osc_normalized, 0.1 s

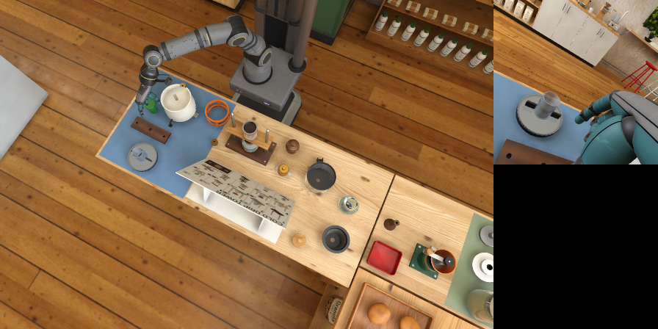R 534 -236 182, 13 16 -98, 94 -33 7, 46, tips 13 -1 105, 13 80 106, 6 36 62. Base. Camera 848 397 1346, -23 -15 -96, -46 89 -3

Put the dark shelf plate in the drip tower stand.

[0.016, -0.063, -0.104, -0.026, 0.028, 0.100, -0.14, 0.000, 0.000, 0.000, 0.000, 0.000, 0.000, 0.000, 0.000, 0.000, 0.000, 0.000, 0.000]
